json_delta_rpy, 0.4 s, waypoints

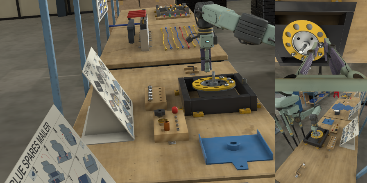R 619 -154 131, 1 1 -100, 0 -100 -1, 18. Base. Camera 856 1699 614, 4 -96 -29, -100 -1 -9

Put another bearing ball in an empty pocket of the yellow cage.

{"arm": {"position": {"x": -17.9, "y": -9.5, "z": -31.6}, "rotation": {"roll": -0.2, "pitch": 0.6, "yaw": 0.1}, "grip": 0.00}}
